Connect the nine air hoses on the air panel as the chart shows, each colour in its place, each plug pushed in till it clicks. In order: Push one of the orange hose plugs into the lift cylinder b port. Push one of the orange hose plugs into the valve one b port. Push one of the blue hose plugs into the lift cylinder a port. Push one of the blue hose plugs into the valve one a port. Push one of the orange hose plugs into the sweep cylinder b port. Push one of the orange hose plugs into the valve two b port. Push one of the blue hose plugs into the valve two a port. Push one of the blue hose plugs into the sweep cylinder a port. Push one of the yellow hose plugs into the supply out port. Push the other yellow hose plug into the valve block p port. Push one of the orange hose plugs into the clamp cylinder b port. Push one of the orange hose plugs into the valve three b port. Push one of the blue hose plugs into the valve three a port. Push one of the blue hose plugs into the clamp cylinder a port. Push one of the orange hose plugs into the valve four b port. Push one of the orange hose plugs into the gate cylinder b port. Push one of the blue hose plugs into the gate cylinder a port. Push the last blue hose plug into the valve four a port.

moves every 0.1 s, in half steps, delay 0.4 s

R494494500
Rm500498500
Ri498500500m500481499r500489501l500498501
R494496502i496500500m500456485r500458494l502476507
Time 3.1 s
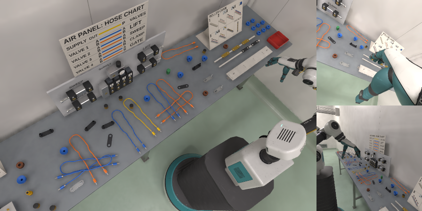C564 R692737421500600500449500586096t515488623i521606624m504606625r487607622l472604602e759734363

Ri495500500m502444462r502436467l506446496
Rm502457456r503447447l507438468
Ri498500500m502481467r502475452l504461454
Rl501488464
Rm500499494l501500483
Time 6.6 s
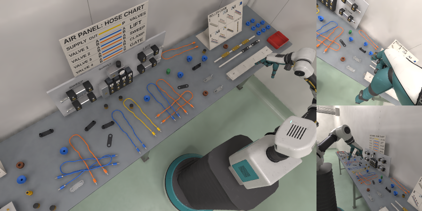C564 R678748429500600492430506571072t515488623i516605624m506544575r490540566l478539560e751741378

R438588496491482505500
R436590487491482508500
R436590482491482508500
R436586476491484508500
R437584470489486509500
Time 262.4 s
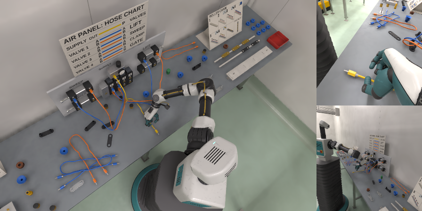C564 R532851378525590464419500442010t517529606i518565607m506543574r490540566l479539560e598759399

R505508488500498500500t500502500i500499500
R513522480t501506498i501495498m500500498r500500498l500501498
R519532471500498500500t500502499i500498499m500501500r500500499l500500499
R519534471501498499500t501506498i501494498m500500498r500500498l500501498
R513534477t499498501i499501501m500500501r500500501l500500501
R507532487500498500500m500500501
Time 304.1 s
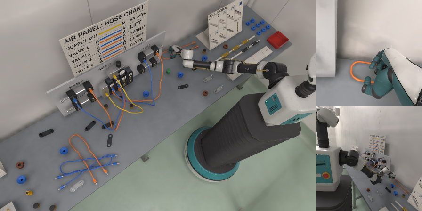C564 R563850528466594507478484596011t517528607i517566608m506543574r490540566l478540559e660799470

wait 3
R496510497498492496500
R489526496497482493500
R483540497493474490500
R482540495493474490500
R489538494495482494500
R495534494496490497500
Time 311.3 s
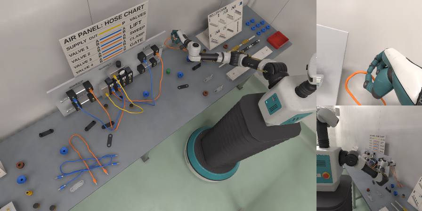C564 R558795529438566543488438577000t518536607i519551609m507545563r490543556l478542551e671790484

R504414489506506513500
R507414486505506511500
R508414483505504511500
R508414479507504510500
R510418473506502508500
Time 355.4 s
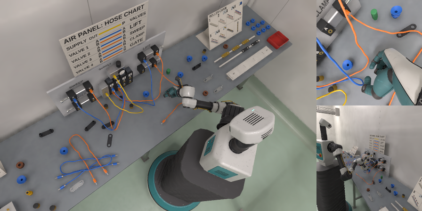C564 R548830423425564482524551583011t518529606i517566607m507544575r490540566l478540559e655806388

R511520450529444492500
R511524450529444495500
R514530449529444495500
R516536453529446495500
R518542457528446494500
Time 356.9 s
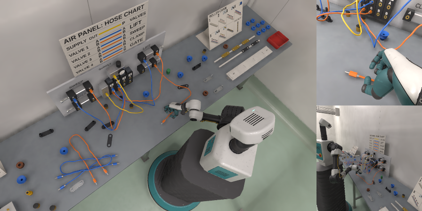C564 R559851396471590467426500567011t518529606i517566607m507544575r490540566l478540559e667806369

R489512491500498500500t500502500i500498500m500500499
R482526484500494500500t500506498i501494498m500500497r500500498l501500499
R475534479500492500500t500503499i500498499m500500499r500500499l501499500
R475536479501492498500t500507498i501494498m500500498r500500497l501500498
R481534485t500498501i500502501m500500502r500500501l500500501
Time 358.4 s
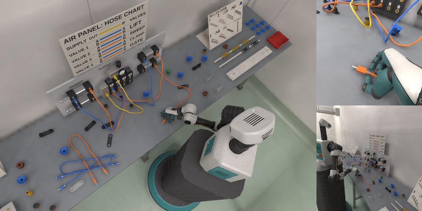C564 R554863392472590466422499563008t518531606i518563608m507544574r490540566l479539559e659813358

Ri500495500
Rt499501500i500495500
Rt499500499i500498499
Rt500506497i501493496m500500498r500500498l500500498
Rt501512494i502489493m500500497r500500497
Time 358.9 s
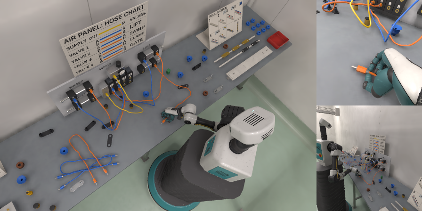C564 R554863392472590466422499563000t518536606i519556608m507544574r490540566l479539559e659813358

Rt501509496i502491495l501500497
R498496499t500505498i500495498m500500497r500500497l501501497
R498488499i499495497m500500497r500500497
R497476498i500494497m500500497r500500497l500500498
R497464498t500506497m500500497r500500497l500500498
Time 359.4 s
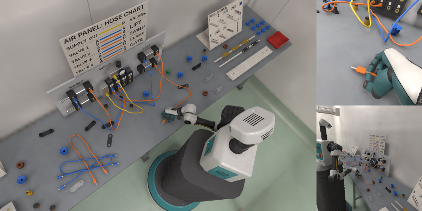C564 R554863392472590466422500563000t518537605i521554607m507544572r490540564l479539557e659813358

R497456498
R498450499m500500497r500501497l500501498
R498456499
Rm500500497l500501498
Rm500500497r499501498
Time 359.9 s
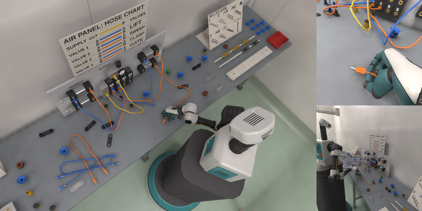C564 R554857392472590466422500563000t518536606i519554608m507544567r490540559l479540554e660812360

R496498500
hold
R494494501498500499500m500501499r500502499l500501499
R480482509497508498500
R459466519492516497500
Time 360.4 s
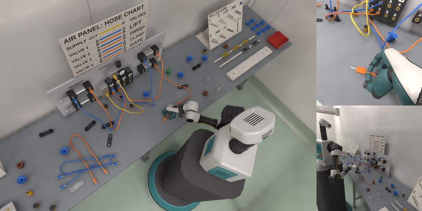C564 R554853392472590466422500563000t518536606i519554608m507544563r490541557l478541551e661811362

R440448530488528497500
R428434537483534496500
R422420543481542497500
R423410545478546498500
R425408549474550495500
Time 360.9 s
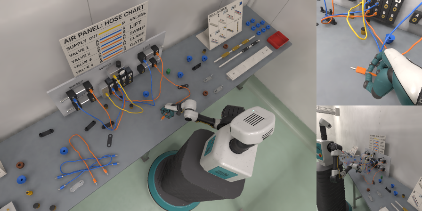C564 R547846396469588464431505572000t518536606i519554608m507545562r490543556l478542551e654814364

R427410550472550496500t501507497i501493496
R426418555467548495500t501509496i501491495
R429424559466546494500t501510495i502490494
R431430567467546493500t501509496i502491495
R436434570469546492500t501510495i502490495
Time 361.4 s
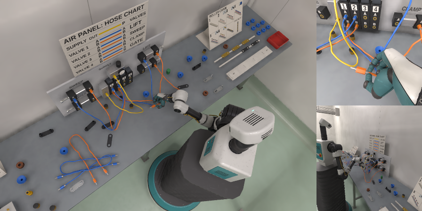C564 R530827406458582461459521589000t518536606i519554608m507545562r490543556l478542551e626819371

R438444567477550492500t501511494i502489494
R443462556484554492500t502513493i502487492
R444500535486556496500t502514492
R445538522485556497500
R447576511483554501500
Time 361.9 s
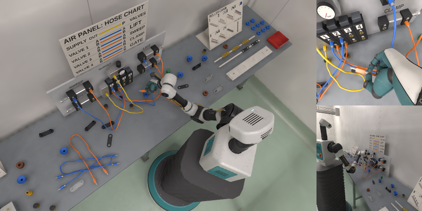C564 R512810424445574461501548588000t518537606i520553608m507545562r490543556l478542551e598811385

R448596507479554503500
R453612503478552505500
R457618501478550505500
R465614499481544504500
R471598500483538504500
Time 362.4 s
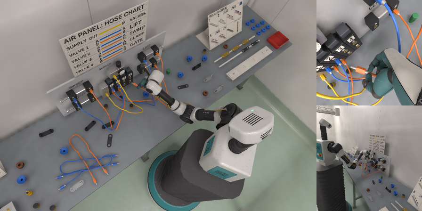C564 R499821430433570476535559573000t518537606i519553608m507545562r490543556l478542551e583807379

R476576508488528504500
R479554515493520503500
R485528512496510502500
hold
R501498498t501512493i502489493
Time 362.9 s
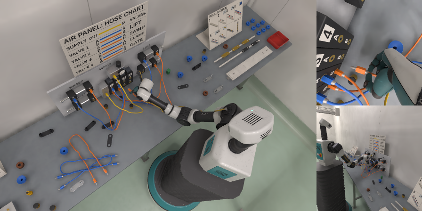C564 R490846431425565490554570547000t518537606i519553608m507545562r490543556l478542551e577804376

Rt501508496i502492496
Rt501506497i501494497
hold
hold
Ri500493496
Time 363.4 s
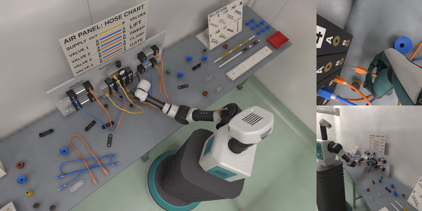C564 R488850433424564492555571543000t518537606i520553608m507545562r490543556l478542551e575803377

R504496498
hold
Rt501507497
hold
R499496497
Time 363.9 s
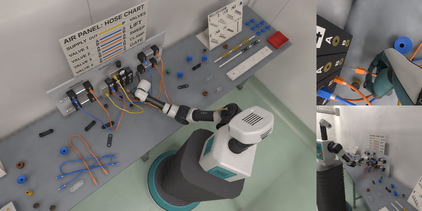C564 R488850433424565492555571544000t517536606i519553608m507545562r490543556l478542551e575803377

R498496503
R495496511
R494496517
R493498519
R493496519
R493498515
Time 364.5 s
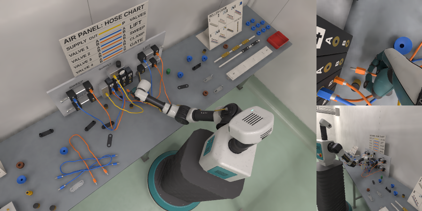C564 R488850434424565492555571544000t517536606i519553608m507545562r490543556l478542551e575802378

R492494512
R492496509
R492494509
R494496506
R498496503
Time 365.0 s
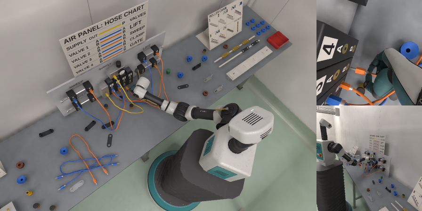C564 R486850439424564491555571544000t517536606i519553608m507545562r490543556l478542551e572798381

hold
hold
hold
R495496497
R492496495
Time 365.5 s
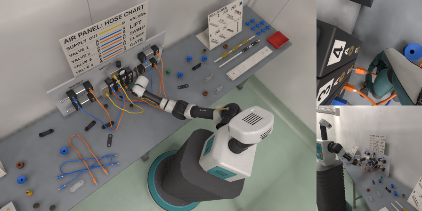C564 R485850441424565492555571543000t517536606i519553608m507545562r490543556l478542551e570796382

R489494495
R493496500t501508496i502492496
R492496505t501510495i502491495
R492496509t501511494i502490493
R491494511t501513493i500488492
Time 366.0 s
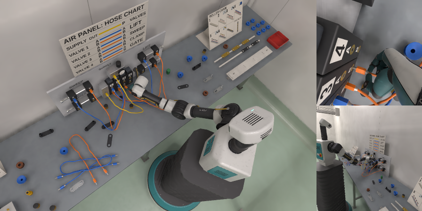C564 R483850440424565492556571543000t517536606i519553608m507545562r490543556l478542551e569795382

R491492511t501514493i500487492
R491492511t502514493i501487492
R490494512
hold
hold
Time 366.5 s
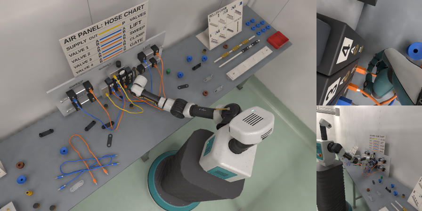C564 R482851442424565492556571543000t517537606i520553608m507545562r490543556l478542551e566792383

R497494501
R502494497
R503494495
R504496493t502514492
R503496492
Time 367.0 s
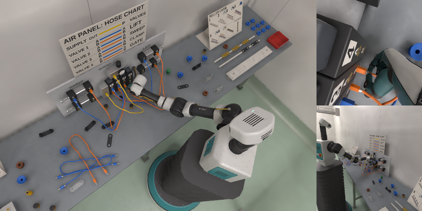C564 R482850443424565492556571543000t517537606i519553608m507545562r490543556l478542551e565790384

Rt502512494i502488493
Rt501508496i501492495
Rt501507497i501493496
Rt502509496i502491495
Rt501507496i501493496m500500501r500500501l500499501
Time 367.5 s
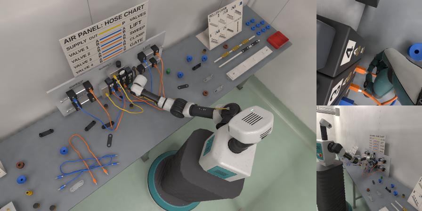C564 R482850442424564492555571544000t517537606i519553608m507545562r490543556l478542551e567792383

Rt501501499i500500498m500499505r500499504l501498503
Rt501495501i499509499m500499506r500498507l501498506
Rt501492500i499511499m499499507r500498508
Rt500491501i499511500l500499503
Rt499495500i499506501m500500506r500499503l500500502
Ri500502501r500500502l500500502
Rt500501499m500500503
R508490498i500499500r500500501l500500502
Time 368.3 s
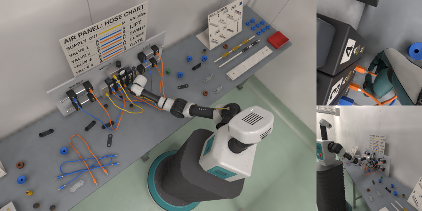C564 R482850442424565492555571544006t518531607i518562607m506544569r490541563l479540556e567793383

R520480499
R536472492
R551470480
R562472459l501499500
R566474435
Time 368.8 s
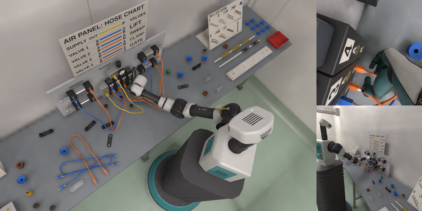C564 R483849442424565492556571543010t518529606i518565608m506544574r490540566l478540559e569794383

R567476415500500500500
R570478402
R575478399
R576478397
R568478413502494497500
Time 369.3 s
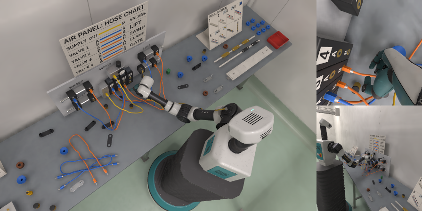C564 R497843432424565492556571544010t518529606i518565608m506544574r490540566l479539559e583808376

R551478443508486491500
R535480472514480485500
R523482491518478483500
R514488500514482485500
hold
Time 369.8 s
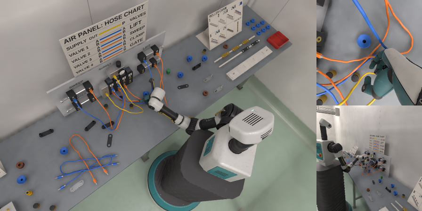C564 R513839412425566492556570545010t518529606i518565608m506544574r490540566l479539559e596817359

hold
R499496497
hold
hold
hold
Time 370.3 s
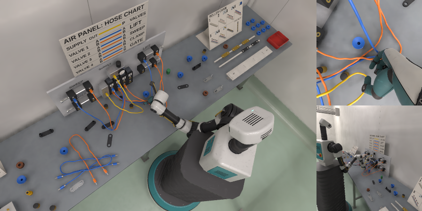C564 R518836411433574489555559559010t518529606i518565608m506544574r490540566l479539559e596817356

B501502503
B504510510
B509520521
B514531532
B518541543
B521551551
B523557558
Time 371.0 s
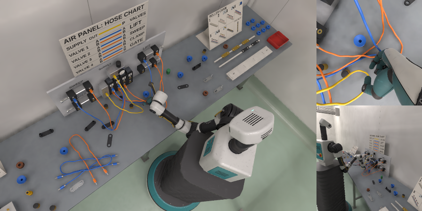C564 R510836403433573486552559561010t518529606i518565608m506544574r490540566l479539559e591817353

B524562563
B525564566
B525564566
B524563565
B523560562
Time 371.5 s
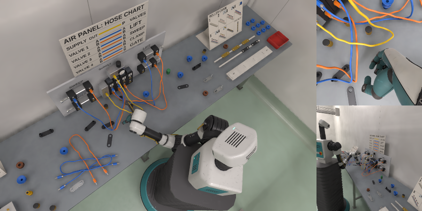C564 R472836358438574474540559570010t518529606i518565608m506544574r490540566l479539559e564817327

B522554556
B519546547
R504498502500498500500 B515537538
B511526528
B507515517
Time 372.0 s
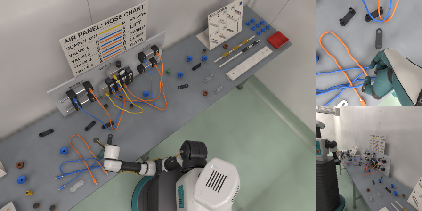C564 R445836307444574462525559577010t518529606i518565608m506544574r490540566l479539559e539817292

hold
hold
hold
R499496498
hold
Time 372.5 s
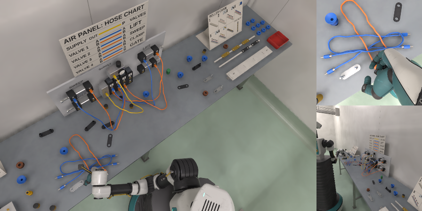C564 R437836284448574457517558579010t518529606i518565608m506544574r490540566l479539559e532817277

hold
hold
hold
hold
R481500503508494503500
